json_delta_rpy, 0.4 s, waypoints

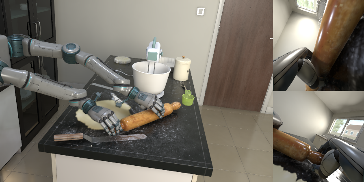R 745 117 32, 59 12 -80, 78 -33 52, 27, tips 16 24 121, 23 66 123, 5 65 122, -12 61 119, -27 63 108. L 838 338 30, 48 44 -76, -87 36 -34, 51, tips 18 -10 123, 21 -75 123, 4 -76 124, -12 -77 120, -28 -68 108. Camera 1179 -668 616, -38 83 -41, 89 44 8

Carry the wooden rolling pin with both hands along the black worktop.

{"right": {"position": {"x": -1.5, "y": -2.6, "z": -1.1}, "rotation": {"roll": -0.3, "pitch": -0.2, "yaw": 0.0}, "grip": 0.13, "thumb": {"thumb_x": 2.6, "thumb_y": 38.5, "thumb_z": -17.9}, "index": {"index_x": -3.0, "index_y": -26.0, "index_z": -9.0}, "middle": {"middle_x": 0.2, "middle_y": -10.9, "middle_z": -4.3}, "ring": {"ring_x": 0.0, "ring_y": -3.9, "ring_z": -1.5}, "little": {"little_x": 0.0, "little_y": 0.5, "little_z": 0.0}}, "left": {"position": {"x": -1.8, "y": 1.4, "z": 0.4}, "rotation": {"roll": 0.2, "pitch": 0.2, "yaw": -0.1}, "grip": 0.38, "thumb": {"thumb_x": -3.1, "thumb_y": -40.9, "thumb_z": -13.0}, "index": {"index_x": -0.3, "index_y": 22.2, "index_z": -4.3}, "middle": {"middle_x": 0.8, "middle_y": 14.0, "middle_z": -4.2}, "ring": {"ring_x": 0.0, "ring_y": 4.0, "ring_z": -1.0}, "little": {"little_x": -0.1, "little_y": 0.1, "little_z": 0.0}}}
